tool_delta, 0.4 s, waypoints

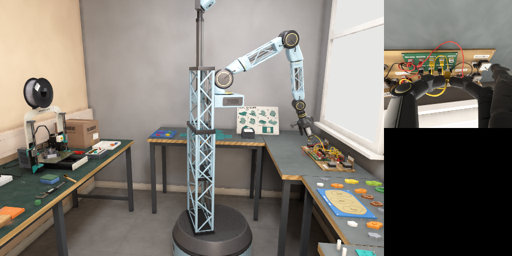R 883 492 1917, 41 91 8, 12 -14 98, 6, tips 0 -17 159, 30 104 172, 0 12 160, -30 103 172. Base. Camera 635, 0 21 98, 100 0 0

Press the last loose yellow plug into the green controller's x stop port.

R489524560512459493494t500516490i500497501m500477485r500498502 B500500500
